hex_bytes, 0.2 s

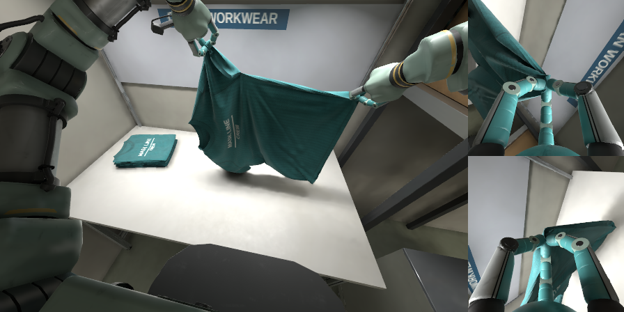R 408 215 496, 14 64 75, -42 73 -55, 2, tips 0 -10 143, 8 4 143, -7 4 143. L -90 95 590, 14 64 75, -68 -49 55, 1, tips 0 9 143, 7 -4 142, -7 -4 142. Base. Camera 742, 0 70 72, 100 0 0

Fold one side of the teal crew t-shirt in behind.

7DB7907FF8417F67F3D458008008008008008008008008007AF8507F67D67D4806D7B800800800800800800800800800800800800
